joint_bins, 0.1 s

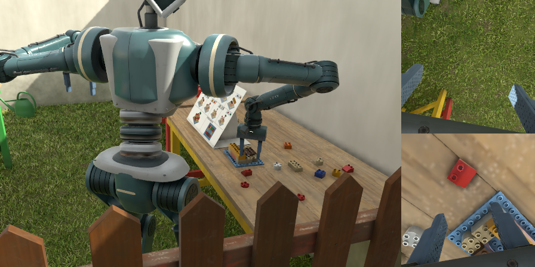R joints 81 62 -119 121 -114 61 -118, 329 -261 70, 0 1 -100, -8 100 1, 56. L joints 108 120 -95 139 92 -104 19, 199 432 283, 0 0 -100, -1 100 0, 110. Torso joints 408. Base. Camera -900 -515 653, 87 33 -37, 36 -93 2

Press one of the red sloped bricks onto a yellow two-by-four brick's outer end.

127 130 122 132 120 124 102 129 128 128 127 128 127 129 128 255 129 128 128 128
